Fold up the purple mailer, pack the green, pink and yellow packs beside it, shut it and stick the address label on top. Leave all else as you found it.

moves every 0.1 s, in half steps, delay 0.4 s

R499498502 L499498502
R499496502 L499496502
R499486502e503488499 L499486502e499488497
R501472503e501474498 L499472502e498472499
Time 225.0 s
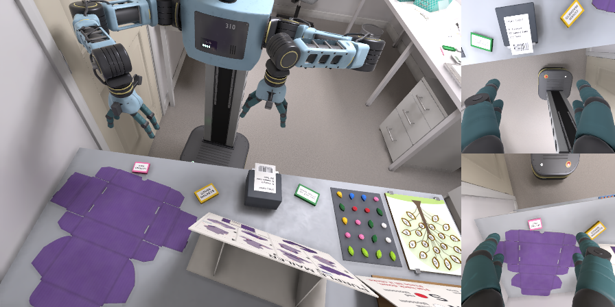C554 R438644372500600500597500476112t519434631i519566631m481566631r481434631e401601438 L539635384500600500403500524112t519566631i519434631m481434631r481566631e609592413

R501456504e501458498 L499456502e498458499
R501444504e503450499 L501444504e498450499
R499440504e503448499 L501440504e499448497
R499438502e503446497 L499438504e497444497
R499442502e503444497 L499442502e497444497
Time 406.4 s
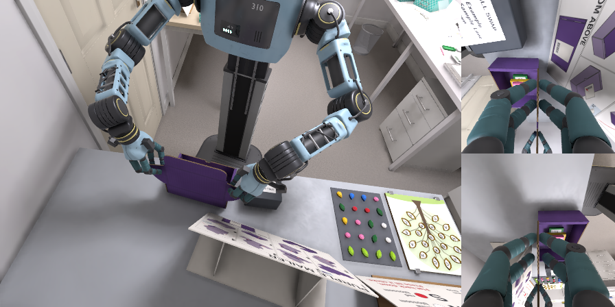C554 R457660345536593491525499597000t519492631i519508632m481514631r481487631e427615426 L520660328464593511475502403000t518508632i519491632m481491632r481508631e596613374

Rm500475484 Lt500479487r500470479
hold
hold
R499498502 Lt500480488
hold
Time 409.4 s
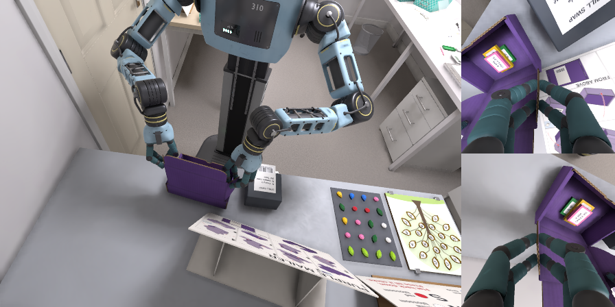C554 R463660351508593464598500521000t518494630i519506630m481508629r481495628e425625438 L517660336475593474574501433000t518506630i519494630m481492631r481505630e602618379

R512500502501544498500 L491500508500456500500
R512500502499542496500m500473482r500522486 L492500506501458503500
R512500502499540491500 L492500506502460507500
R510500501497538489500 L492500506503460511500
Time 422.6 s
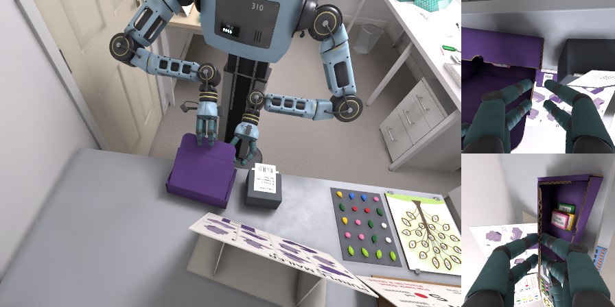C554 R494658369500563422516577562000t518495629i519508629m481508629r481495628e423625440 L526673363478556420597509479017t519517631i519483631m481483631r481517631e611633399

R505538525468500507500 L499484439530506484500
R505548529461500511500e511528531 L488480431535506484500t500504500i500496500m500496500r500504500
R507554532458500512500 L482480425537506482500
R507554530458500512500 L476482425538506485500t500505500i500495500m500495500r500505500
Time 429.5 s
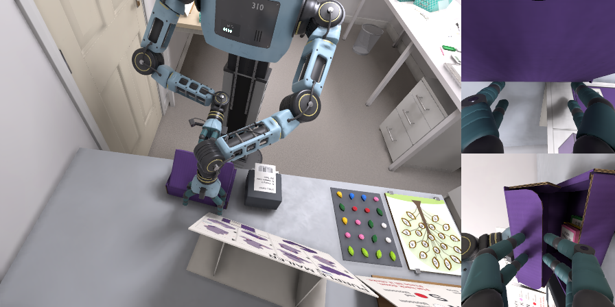C554 R494671366479526406506596526026t519474631i519515629m481515630r481476630e437639447 L495684328496599485597500476100t518558631i519442631m481442632r481558631e562618376

R499500496509500497500t500498502i500510502m500510502r500494502
R500498500509500499500t500497502i500508502
R500492500511500497500t500501502i500500501m500501501r500500501
R500488500516500497500t500503499i500492498m500492498r500506498
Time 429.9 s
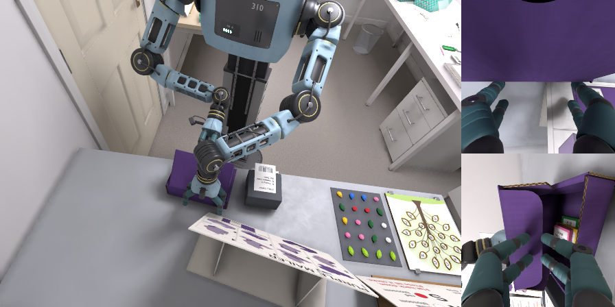C554 R493671364478543412510590541015t519481629i519512629m481512629r481484629e437638444 L495684328496599485597500476100t519558631i519442631m481442632r481558631e562618376

R502484501521500494500t500509497i500482494m500482494r500516495
R501482503523498493500t500517493i500472487m500471487r500527488
R501480503525498493500t500518492i500472485m500472485r500527486
R501478503527500494500t500515493i500478488m500478488r500522488
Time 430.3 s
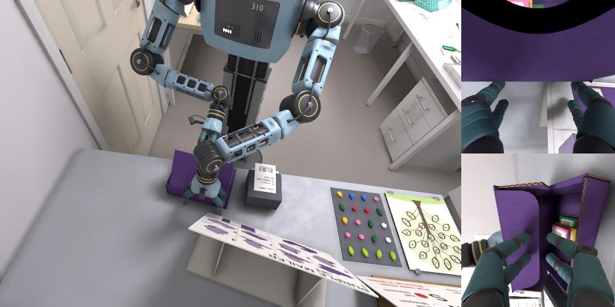C554 R493671365478548415512588546023t519481631i519520631m481520631r481481630e436637444 L495684328496599486597500476100t519558631i519442631m481442632r481558631e562618376

R501476503528500492500t500511496i500484492m500482490r500519490 Li500501501
R500472500530500493500t500509497i500487494m500484492r500516492
R498466499530500493500t500492505i500514506m500512505r500489505 Lt499500500
R495462494530500493500
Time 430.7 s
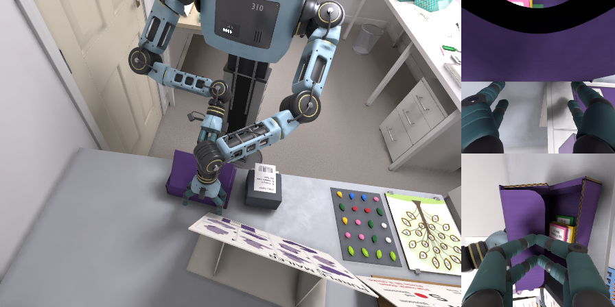C554 R493668365480559422514581557000t519492626i519503625m481504626r481494626e436636442 L495684328496599486597500476100t519558631i519442631m481442632r481558631e562618376

R494458492526500491500t500490503i500515505m500513504r500488504
R495462488521500494500t500491502r500491502
R497466489516498495500i500506501m500506501r500494501
R499474489511498497500t500497500m500505500r500497500 Li500501500
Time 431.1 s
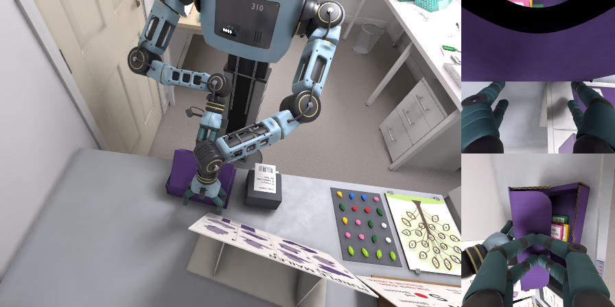C554 R493664365482572433518569570000t519491629i519506627m481507628r481492628e436635439 L495684328496599486597500476100t519558631i519442631m481442632r481558631e562618376

R498482493509500499500i500503500m500505500r500498500
R499494496m500503500
R501508498504500499500t500499500i500502500m500502500r500498500
R501522503505500497500 L501500503
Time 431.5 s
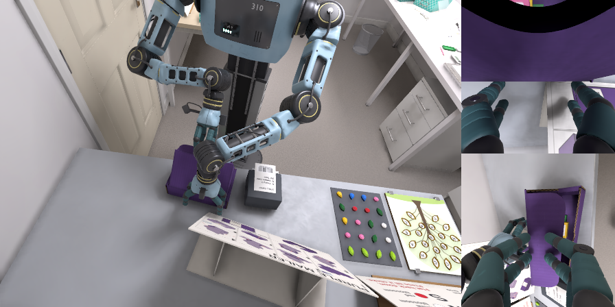C554 R492658363486580442520560578021t519481632i519518631m481518631r481481631e437632434 L495684328496599486597500476100t518558631i519442632m481442632r481558631e562618376

R502532507507500498500
R503536511507500498500
R504538514509500499500
R505540512507500498500
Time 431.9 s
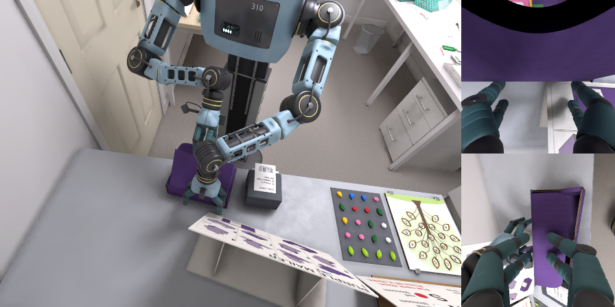C554 R492657362486582445520557580025t519480631i519520631m481521631r481480631e438631433 L495684328496599486597500475099t518558631i519442631m481442632r481558631e562618376

R503540511m500500501
R501534509493500502500i500501500m500499500 Li500500499
R502526507480500504500m500499500
R501520504468500509500
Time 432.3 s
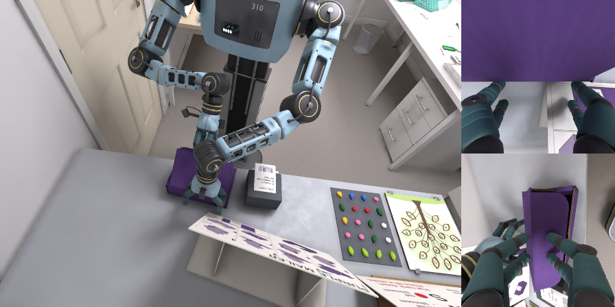C554 R492663364487585449521552583025t519479631i519521631m481522631r481479631e438632434 L495684328496599486597500475099t518558631i519442631m481442632r481558631e562618376

R500518506462500509500
R501516504458500512500m500499500
R501518504457500511500 Li500500501
R503518505459500510500
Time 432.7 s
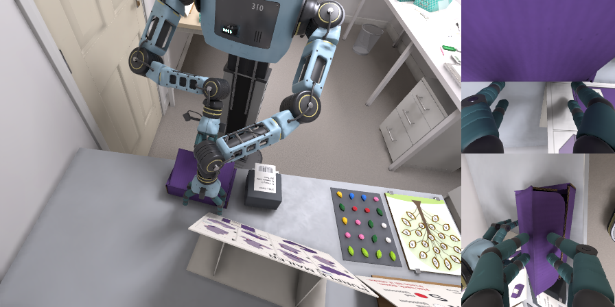C554 R493669365486582445520557580026t519479631i519521631m481522631r481479631e438634437 L495684328496599486597500475100t518558631i519442631m481442632r481558631e562618376

R502520507464500507500
R502518507473498506500
R502516507482498505500
R503510505489500503500m500500501
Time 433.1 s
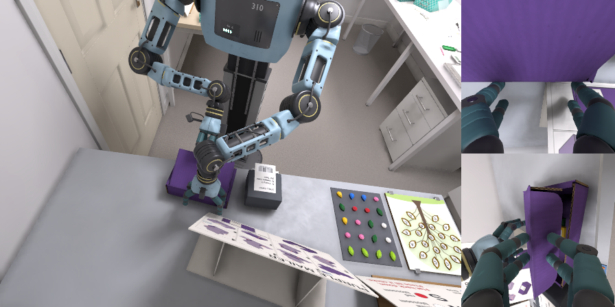C554 R493671366481566427516575564026t519479631i519521631m481521631r481479631e436636441 L495684328496599485597500476100t518558631i519442631m481442632r481558631e562618376

R501506503
hold
Rm500501501r500501500
Rt500501499
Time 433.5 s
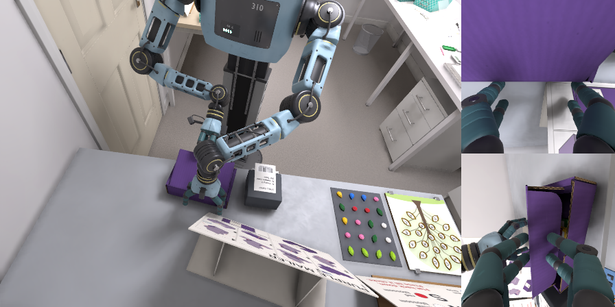C554 R493674367480554418513584552027t519479631i519521631m481520631r481478631e436638445 L495684328496599486597500475100t518558631i519442631m481442632r481558631e562618376

hold
R500504500
R501510504502500501500
R502514507513500498500m500501500
R503514509525500493500t500501500
R503510509537500491500
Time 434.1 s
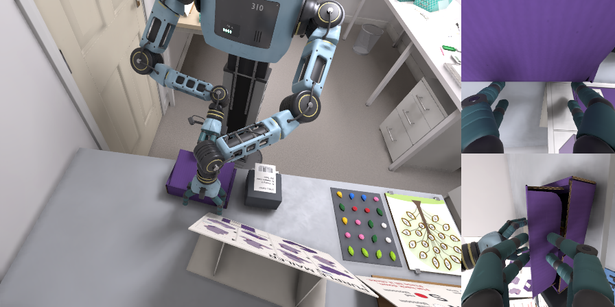C554 R493674367480552417513585551027t519479631i519521631m481521631r481478631e436638445 L495684328496599486597500475100t518558631i519442631m481442632r481558631e562618376

R503506511543500489500i500499500
R503504509547500490500r500501499
R503504511548500488500t500502500m500499500
R503506509548500488500r500502499
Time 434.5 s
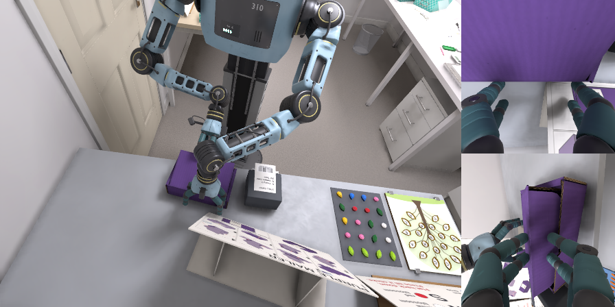C554 R493677368481560422515580558027t519478631i519522631m481522631r481478631e436638445 L495684328496599486597500475100t518558631i519442631m481442632r481558631e562618376

R503508509548500488500
R504512508545500489500
R503516505541500490500r500502500
R501518503535500490500r500502500
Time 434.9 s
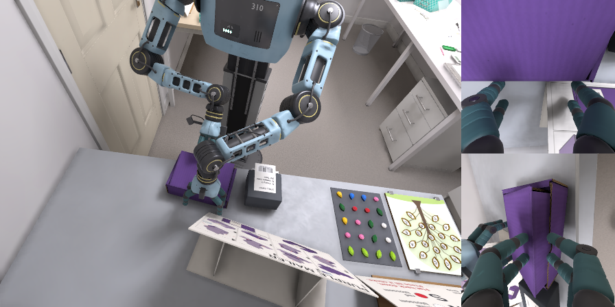C554 R494678370485580442519560577027t519478631i519521631m481522631r481478631e437637442 L495685328496599486597500475100t518558631i519442631m481442632r481558631e562618376

R501520503525500493500r500502500
R501518504516500495500r500501500
hold
hold
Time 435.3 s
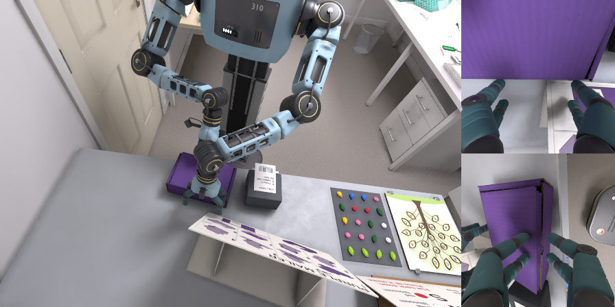C554 R494681371491593464522537590026t519479631i519521631m481521631r481479631e439636438 L495684328496599485597500475100t518558631i519442631m481442632r481558631e562618376

R499502502r500499500
hold
hold
R500482506497502501500t499502500 L501476504t501488500i500511500m500511500r500488500
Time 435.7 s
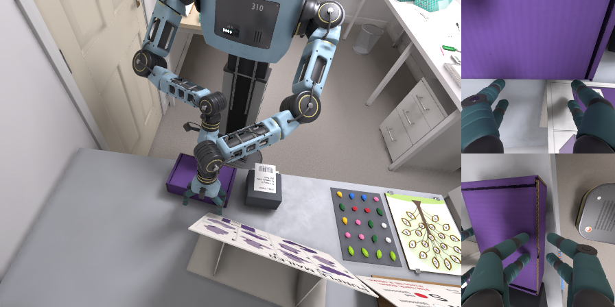C554 R494683372493596473523528593026t519479631i519521631m481521631r481480631e440636437 L495684328496599485597500475100t518558631i519442631m481442632r481558631e562618376

R499464508494506500500 L505454506498502499500
R488458505492518498500t500501500 L517434507494510498500t500488500i500511500r500489500
R475466498496530492500t500499500 L532430510488520498500t500488500i500511500m500510500r500489500
R467476492499540489500 L549438509484530497500t500488500i500511500m500510500r500489500e578488481
R461482490502544488500 L562450511480536496500t500488500i500511500m500510500r500489500
R460484487502546488500 L568460511479540493500t500488500i500511500m500510500r500489500
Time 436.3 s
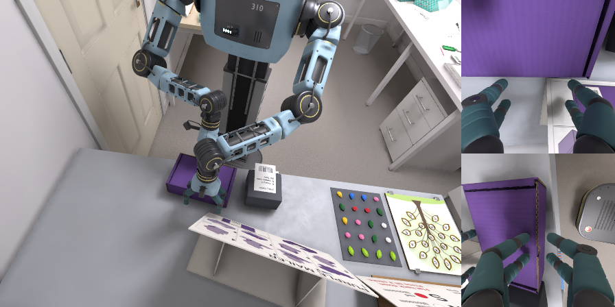C554 R494681372493596472524529593024t518480631i519521631m481521631r481479631e440635437 L495681328496599485597500475085t519550631i519448632m481449632r481551631e563618376

R457486489500546487500e500506513 L570464512477540493500t500488500i500511500m500511500r500488500
R459486489500546487500 L568468511476540490500t500495500i500512500m500511500r500488500
R459486489500544487500 L563472514474538490500t500495500i500511500m500512500r500493500
R461484485502544486500 L556480516473538487500t500497500i500506500m500506500r500494500
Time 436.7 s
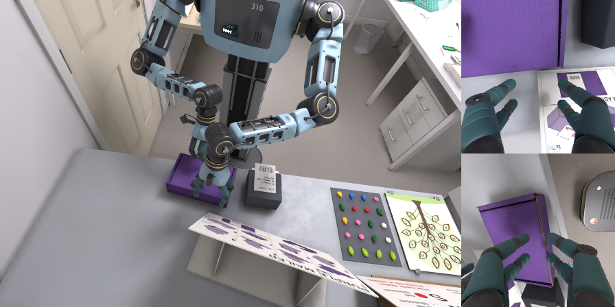C554 R489676371493596472544528585025t518480631i519521631m481521631r481479631e438636438 L502671330495597477592496461059t519536631i519460631m481459632r481539631e576616373

R461482477504544487500 L551486518471534486500i500504500m500506500
R465478459507542483500 L546492519469532484500t500496499i500506498m500506498r500493498
R468474442512540483500 L544496520468530483500t500499500i500502500m500503500r500498500
R474472431512536481500 L541496522468530481500m500501500
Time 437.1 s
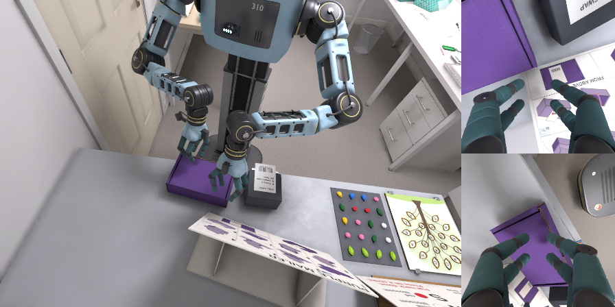C554 R482674369493597475567523570025t518479631i519521631m481521631r481479631e438636440 L514665331492593464580484442038t519527631i519473632m481471632r481527631e591614373

R478472432514532483500 L539496521468530481500i500499500m500499500
R485478443511526487500 L539496521468530481500i500499500r500501500
R489482457507520490500 L541496522466530483500
R493488477 L541496522466530483500
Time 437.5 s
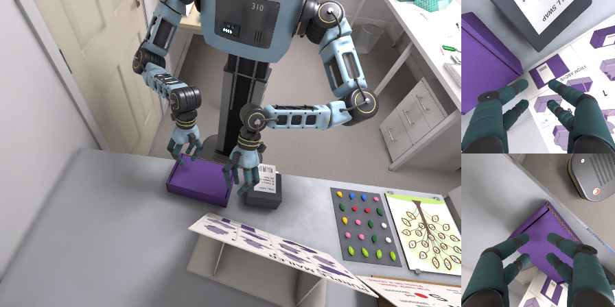C554 R476671363497598481585513552025t518479631i519521631m481521631r481479631e440635437 L522663334492586449565466432028t519522631i519478631m481478631r481522631e602612375

R497492491501506496500 L541498522466530483500
R498498499 L541498522468530483500
L541498523468530483500
L540500532468526481500
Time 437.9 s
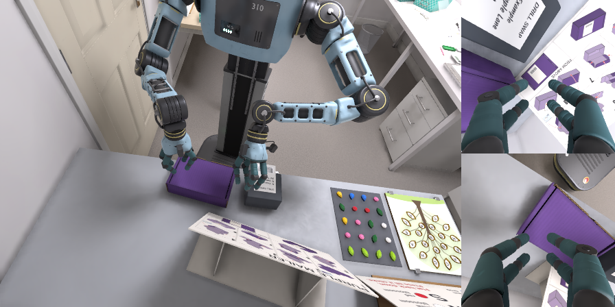C554 R473667352503599489593502537025t518479631i519521631m481521631r481479631e444630428 L529662336490575435548447430030t519523631i519477631m481477631r481523631e610610378

L540506546469522480500
L538510571469516478500
L538518592471510478500
L538522613471504478500
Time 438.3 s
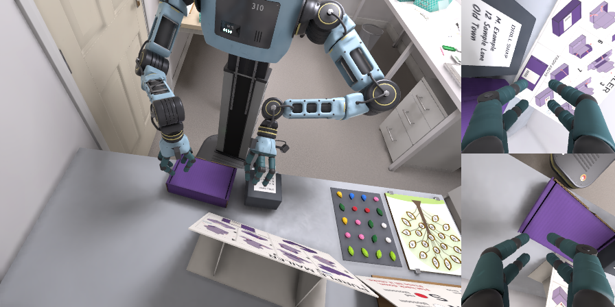C554 R473666351504599489594500535025t518479631i519521631m481521631r481479631e445630427 L536661340484563424530429436030t519523631i519477631m481477631r481523631e619608383

L536526623474500477500e487552521
L535524622476498478500e477558520
L529524612477498480500
L525520592482498484500
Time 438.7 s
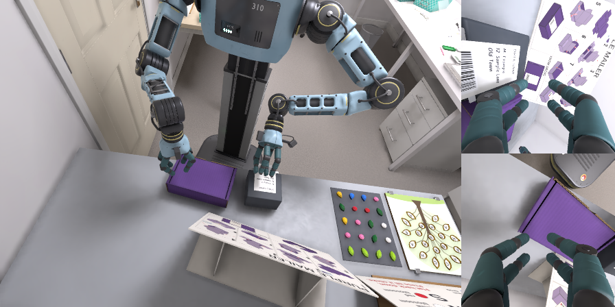C554 R473666351504599489594500535025t518479631i519521631m481521631r481479631e445630427 L543663350482551416513416447030t519523631i519477631m481477631r481523631e624609389

L519516571485498487500
L511508543
hold
hold
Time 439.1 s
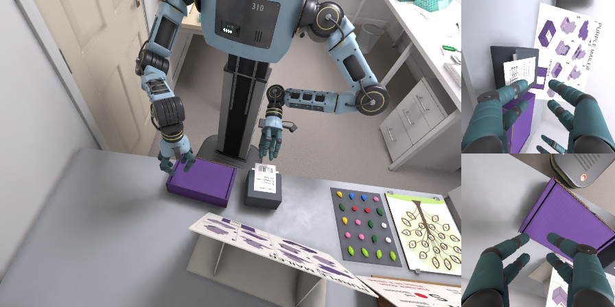C554 R473666351504599489594500535025t518479631i519521631m481521631r481479631e445630427 L549667370487540409501408460030t519523631i519477631m481477631r481523631e622618393

hold
L499500502
hold
hold
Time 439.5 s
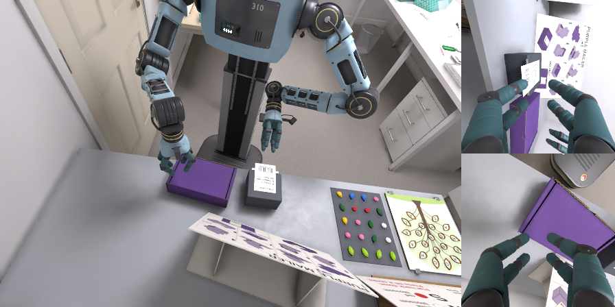C554 R473666351504599489594500535025t518479631i519521631m481521631r481479631e445630427 L552669379490535407496406466030t519523631i519477631m481477631r481523631e620623395

L499502504
hold
L497500501
hold
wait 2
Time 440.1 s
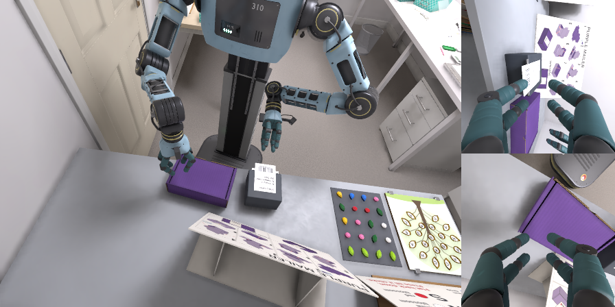C554 R473666351504599489594500535025t518479631i519521631m481521631r481479631e445630427 L552669379490535407496406466030t519523631i519477631m481477631r481523631e619623395

L498514493t500496500i500504500m500504500r500496500
L497530482t500496499i500505499m500505499r500495499
L495554469t500497500i500504500m500504500r500496500
L494566460500502500500t500496499i500506499m500505499r500495499
L492556460t500501500i500499500m500499500r500501500
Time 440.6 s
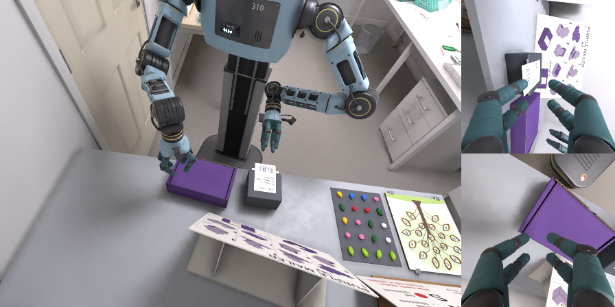C554 R473666351504599489594500535025t518479631i519521631m481521631r481479631e445630427 L551669378490535407496406466030t519523631i519477631m481477631r481523631e619624395

L495534463t500500501i500499500m500500501r500500501
L496516472t500501501m500499501r500501501
L497506476
L497502482
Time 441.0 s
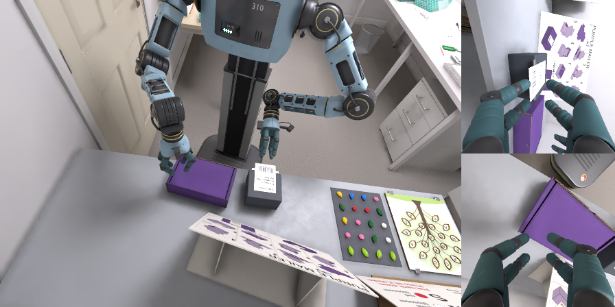C554 R473666351504599489594500535025t518479631i519521631m481521631r481479631e445630427 L551677374490534406496406466021t519519631i519481631m481481631r481519631e617625395

L498500487
L498500493
hold
hold
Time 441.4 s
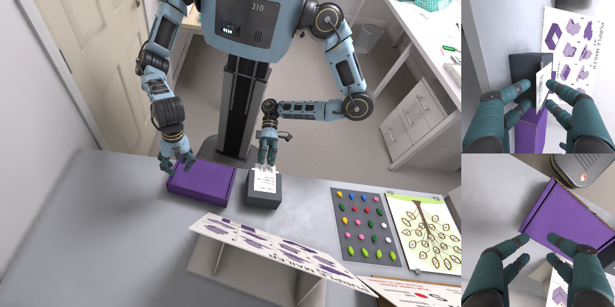C554 R473666351504599489594500535025t518479631i519521631m481521631r481479631e445630427 L550681368489534407496406466022t519519631i519481631m481481631r481519631e617625394

L499498502t500494500i500504501m500506500r500494500
hold
Lt500494500i500504501m500506500r500494500
Lt500494500i500506500m500506500r500494500
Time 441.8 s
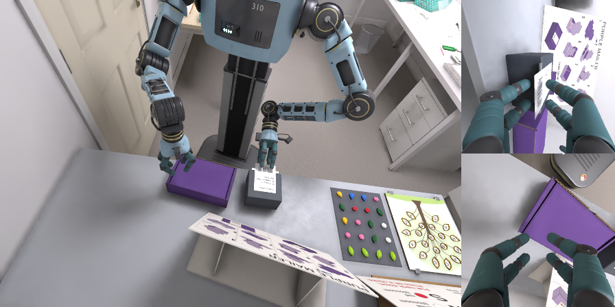C554 R473666351504599489594500535025t518479631i519521631m481521631r481479631e445630427 L550682366489534407496406466022t519519631i519481631m481481631r481519631e617624394

Lt500494500i500506500m500506500r500494500
Lt500494500i500507500m500506500r500494500
Lt500494500i500506500m500506500r500494500
Li500506500m500505500r500495500
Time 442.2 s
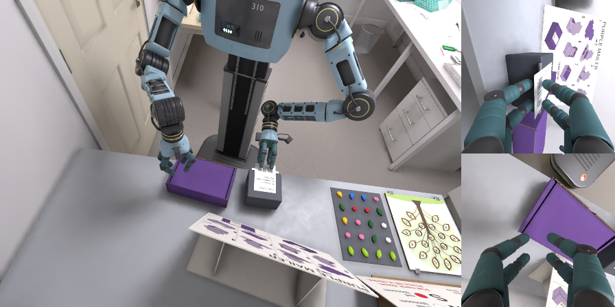C554 R473666351504599489594500535025t518479631i519521631m481521631r481479631e445630427 L550682366489534407496406466012t519513632i519484632m481486631r481514631e617624393

Lt500497498i500504498m500504498r500496498
Lt500493496i500509495m500510495r500490495
Lt500490494i500515492m500516492r500485492
Lt500489494i500515492m500516491r500484491
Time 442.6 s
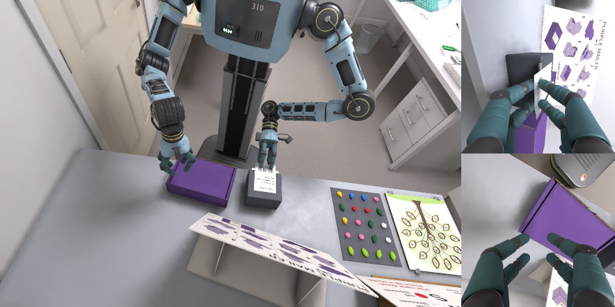C554 R473666351504599489594500535025t518479631i519521631m481521631r481479631e445630427 L550682366489534407496406466000t519507632i519491632m481492632r481508632e617624393

Lm500515492r500485492
Lt500490495
hold
hold
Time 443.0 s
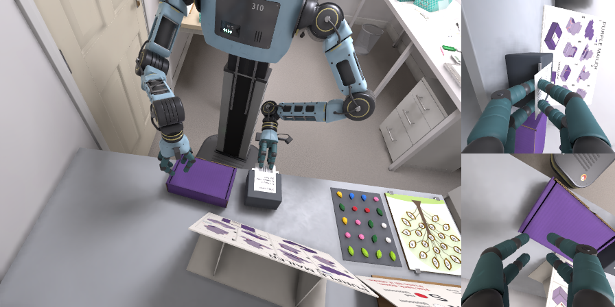C554 R473666351504599489594500535025t518479631i519521631m481521631r481479631e445630427 L550682365489534407496406466000t519506631i519493631m481494631r481506631e617624393

L499496508
L502492513
L502482521
L503470530
L504446541
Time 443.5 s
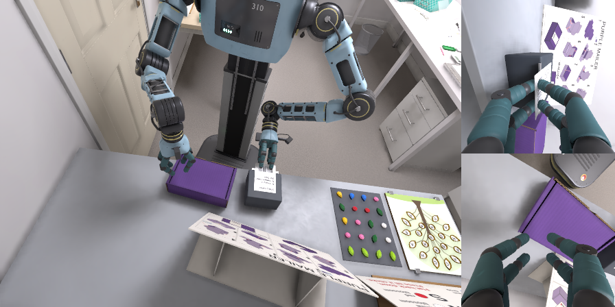C554 R473666351504599489594500535025t518479631i519521631m481521631r481479631e445630427 L550682365489534407496406466000t519505630i519493631m481494631r481506631e617624393

L502426534
L491418520
L477422501498504499500
L454442473498508499500
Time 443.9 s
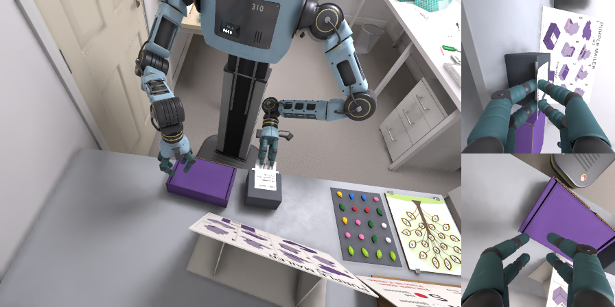C554 R473666350504599489594500535025t518479631i519521631m481521631r481479631e445630427 L550678369489535407496406466000t519505630i519494630m481494630r481506631e618624394

L434462450498510499500
L417478432497512501500
L405486423499514502500e449500456
L397490429502514501500
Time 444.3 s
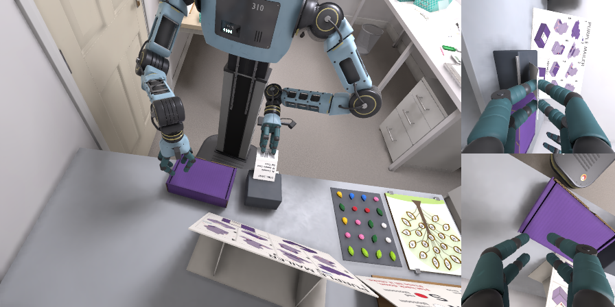C554 R473666351504599489594500535025t518479631i519521631m481521631r481479631e445630427 L548665371488535407495406465000t519505630i519494630m481494630r481506631e620621394

L389492446504512499500
L383496473509510499500
L377500497511506497500
L378504514513504498500t500491496i500513494r500485492
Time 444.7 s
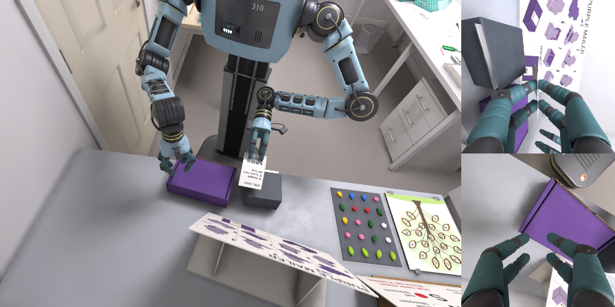C554 R473666351504599489594500535025t518479631i519521631m481521631r481479631e445630427 L534662360482534408493406466000t519505630i519494630m481494630r481506631e615621389

L386504522513502498500
L407504523511502497500
L431502520509502499500
L458500514
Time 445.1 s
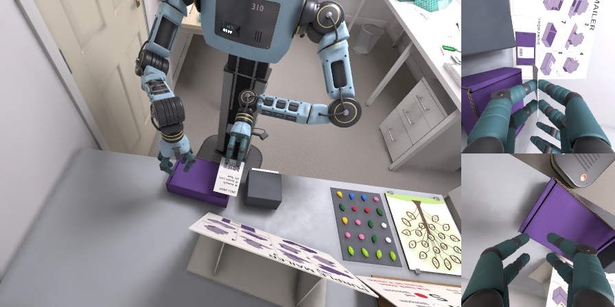C554 R473666351504599489594500535025t518479631i519521631m481521631r481479631e445630427 L514662355478539410490408462000t519505630i519494630m481494630r481506631e600625383

hold
L494500505502500501500
hold
hold
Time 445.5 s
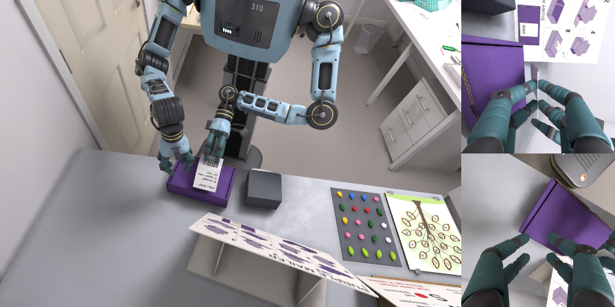C554 R473666351504599489594500535025t518479631i519521631m481521631r481479631e445630427 L499663358479545413489411457000t519505630i519494630m481494630r481506631e584630383

hold
L501504503
L501512503
L501522503
R504498501 L501530504
